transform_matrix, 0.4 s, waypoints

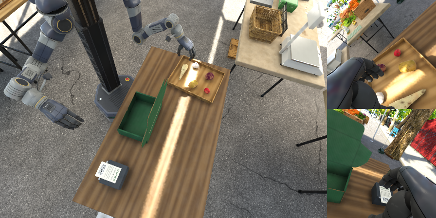R 441 -449 277, 29 25 -92, 93 13 33, 65, tips 15 6 125, 21 86 126, 4 87 125, -12 88 122, -27 88 109. L 500 304 185, 10 3 -100, -95 -28 -10, 68, tips 15 -5 125, 21 -86 125, 4 -89 125, -12 -89 122, -28 -91 108. Base. Camera 909 -422 1015, -26 36 -90, 72 69 7
right matrix: -0.204 0.934 0.295 0.441 0.959 0.131 0.250 -0.449 0.195 0.334 -0.922 0.277; gripper: 0.065; thumb: 0.015 0.006 0.125; index: 0.021 0.086 0.126; middle: 0.004 0.087 0.125; ring: -0.012 0.088 0.122; little: -0.027 0.088 0.109
left matrix: 0.282 -0.955 0.096 0.500 -0.959 -0.281 0.026 0.304 0.002 -0.099 -0.995 0.185; gripper: 0.068; thumb: 0.015 -0.005 0.125; index: 0.021 -0.086 0.125; middle: 0.004 -0.089 0.125; ring: -0.012 -0.089 0.122; little: -0.028 -0.091 0.108
base: 0.000 0.000 0.000

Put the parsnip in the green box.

right matrix: -0.204 0.934 0.294 0.441 0.959 0.130 0.250 -0.449 0.195 0.333 -0.922 0.278; gripper: 0.058; thumb: 0.015 0.008 0.125; middle: 0.004 0.085 0.125; ring: -0.012 0.086 0.122
left matrix: 0.333 -0.936 0.112 0.497 -0.943 -0.331 0.036 0.337 0.003 -0.118 -0.993 0.188; gripper: 0.052; thumb: 0.015 -0.019 0.124; index: 0.021 -0.078 0.125; middle: 0.004 -0.083 0.125; ring: -0.012 -0.085 0.122; little: -0.028 -0.087 0.109
